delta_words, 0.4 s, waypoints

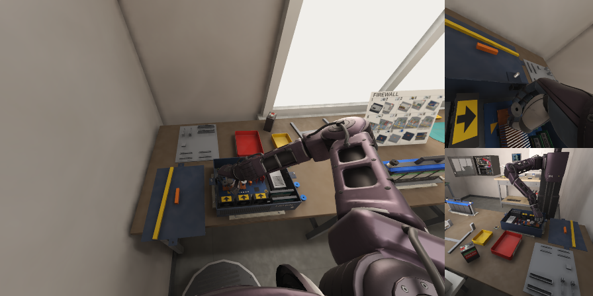R 10 599 337, 0 100 0, -78 0 63, 23, tips 13 20 104, 20 54 105, 5 55 105, -8 33 55, -18 33 50. Base. Head -12 48. Camera 659, 0 74 67, 100 0 0

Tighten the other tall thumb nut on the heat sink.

R down 1 cw 24 close 18t501509498i500498500m500495499r500500498l500500498 B500500500
